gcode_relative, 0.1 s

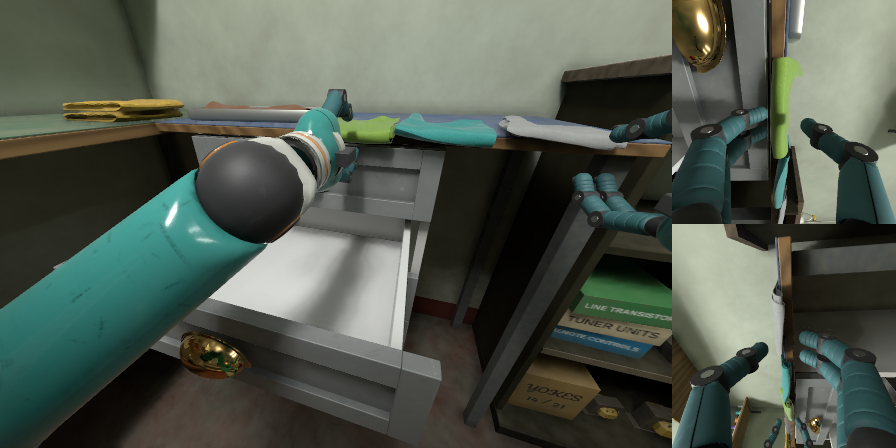R 509 -181 812, 98 17 7, 7 1 -100, 34, tips 0 -26 145, 12 25 146, -12 25 146. L 546 125 820, 100 -3 4, -4 -1 100, 36, tips 0 27 146, 12 -26 147, -12 -26 146. Base. Head 17 29. Camera 175 27 875, 84 26 -48, 29 -96 0

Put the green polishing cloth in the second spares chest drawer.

T1 G91 G1 X0.0 Y0.0 Z0.0 A0.0 B0.0 C0.0 S34.2
T2 G91 G1 X3.6 Y0.6 Z2.5
